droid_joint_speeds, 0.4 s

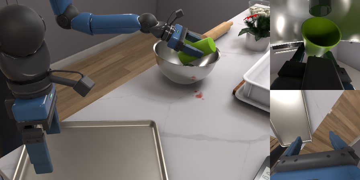R joints 0 42 75 0 -112 134, 672 -216 213, 10 0 -100, 71 -70 7, 94. L joints 28 6 93 0 -28 167, 616 496 145, 84 44 -33, -39 90 21, 63. Torso joints 830. Camera 1018 -400 598, -51 64 -57, 77 64 4

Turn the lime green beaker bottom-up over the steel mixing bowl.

[0.00, 0.00, 0.00, 0.00, 0.00, 0.00, 0.00, 0.01, -0.05, -0.10, 0.05, 0.63, -0.03, 0.44, 0.000]
